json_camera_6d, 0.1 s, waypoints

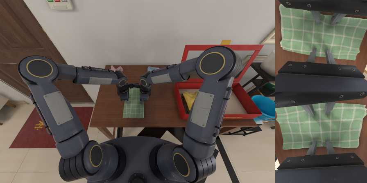R 28 61 739, -12 57 81, 0 -82 58, 32. L -72 58 741, 12 57 81, 1 82 -58, 31. Base. Head 0 54. Camera 651, 0 -58 -81
{"right": {"position": [0.028, 0.061, 0.739], "rotation": [-0.992, -0.070, -0.104, -0.003, -0.816, 0.578], "gripper": 0.032}, "left": {"position": [-0.072, 0.058, 0.741], "rotation": [0.993, -0.075, -0.095, 0.007, 0.816, -0.578], "gripper": 0.031}, "base": [0.000, 0.000, 0.000], "head": [0.001, 0.948]}

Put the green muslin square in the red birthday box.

{"right": {"position": [0.028, 0.062, 0.741], "rotation": [-0.993, -0.075, -0.091, 0.008, -0.814, 0.581], "gripper": 0.023}, "left": {"position": [-0.072, 0.059, 0.743], "rotation": [0.992, -0.075, -0.097, 0.004, 0.811, -0.585], "gripper": 0.022}, "base": [0.000, 0.000, 0.000], "head": [0.016, 0.947]}
